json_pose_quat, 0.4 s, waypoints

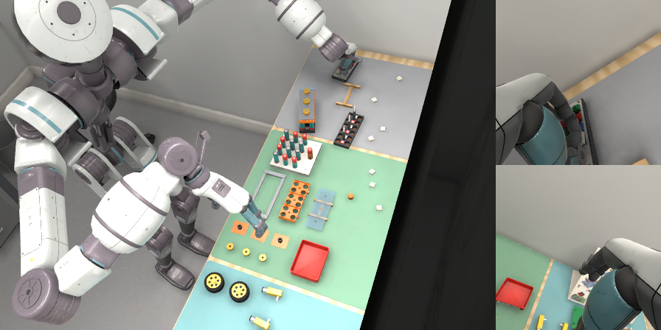R 627 -123 408, 0 0 -100, 100 0 0, 119, tips 21 -14 152, 30 130 154, 6 130 155. L 486 803 30, 1 2 -100, 19 -98 -1, 0, tips 24 -51 132, 28 -64 133, 9 -53 86. Base. Camera 1128 -562 1558, -40 42 -82, 83 54 -14
{"right": {"position": [0.627, -0.123, 0.408], "rotation": [0.001, 0.707, 0.707, 0.001], "gripper": 0.119, "thumb": [0.021, -0.014, 0.152], "index": [0.030, 0.130, 0.154], "middle": [0.006, 0.130, 0.155]}, "left": {"position": [0.486, 0.803, 0.030], "rotation": [0.008, -0.996, -0.094, -0.003], "gripper": 0.000, "thumb": [0.024, -0.051, 0.132], "index": [0.028, -0.064, 0.133], "middle": [0.009, -0.053, 0.086]}, "base": [0.000, 0.000, 0.000]}

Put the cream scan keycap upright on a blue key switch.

{"right": {"position": [0.628, -0.121, 0.408], "rotation": [0.002, 0.707, 0.707, 0.001]}, "left": {"position": [0.486, 0.804, 0.037], "rotation": [0.006, -0.996, -0.093, 0.002], "thumb": [0.027, -0.068, 0.121], "index": [0.032, -0.048, 0.123], "middle": [0.009, -0.053, 0.082]}}
